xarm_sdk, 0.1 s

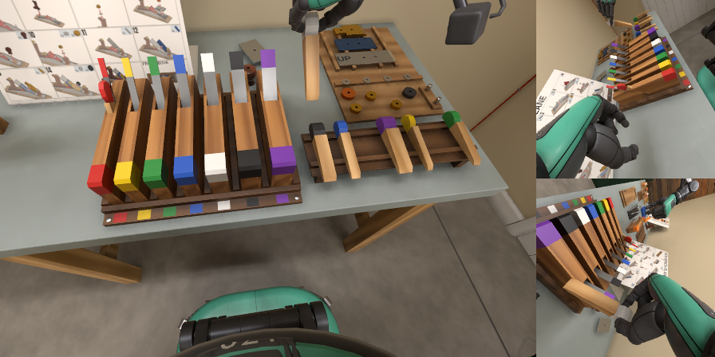R 525 -130 999, 59 -1 -81, 1 100 -1, 7, tips 15 31 124, 15 61 125, 6 45 63, -10 43 56, -22 42 51. L 469 397 970, 1 0 -100, -33 94 0, 18, tips 15 -24 125, 15 -70 126, 7 -43 74, -10 -40 66, -21 -39 60. Base. Camera 167 -11 1195, 47 -9 -88, -14 -99 3
right.set_servo_cartesian([524.6, -129.8, 998.5, -179.4, 36.1, 180.0])
right.set_gripper_position(64)
right.move_thumb(15.2, 30.9, 124.0)
right.move_index(15.4, 61.2, 125.1)
right.move_middle(6.3, 45.0, 62.6)
right.move_ring(-10.1, 43.2, 55.9)
right.move_little(-22.0, 41.9, 51.0)
left.set_servo_cartesian([469.1, 397.1, 970.2, -179.8, 0.3, -160.4])
left.set_gripper_position(160)
left.move_thumb(14.8, -23.7, 124.7)
left.move_index(15.4, -70.3, 126.1)
left.move_middle(6.6, -43.2, 73.5)
left.move_ring(-9.6, -40.5, 66.3)
left.move_little(-21.1, -38.9, 59.6)
base.move(0.0, 0.0, 0.0)

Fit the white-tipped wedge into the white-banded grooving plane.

right.set_servo_cartesian([535.8, -73.5, 1002.0, -179.8, 41.2, 179.7])
right.set_gripper_position(0)
right.move_thumb(17.0, 46.8, 119.0)
right.move_index(17.7, 46.2, 120.3)
right.move_ring(-10.2, 43.5, 55.7)
right.move_little(-21.6, 42.0, 51.2)
left.set_servo_cartesian([469.1, 397.2, 970.3, -179.8, 0.3, -160.4])
left.set_gripper_position(163)
left.move_thumb(14.9, -23.4, 124.6)
left.move_index(15.4, -70.2, 126.1)
left.move_middle(6.6, -43.9, 73.4)
left.move_ring(-9.6, -40.6, 66.5)
left.move_little(-20.9, -38.8, 59.5)
